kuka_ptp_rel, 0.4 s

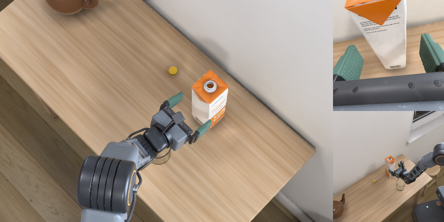R joints 31 43 118 -137 59 -13, 452 -367 902, 35 -89 -28, -93 -36 0, 94. Torso joints 490. Camera 2 -186 2253, 33 -8 -94, -36 -93 -5

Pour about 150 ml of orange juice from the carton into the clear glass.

PTP_REL {A1 3.60, A2 5.31, A3 -9.30, A4 -2.29, A5 -3.84, A6 -1.96}
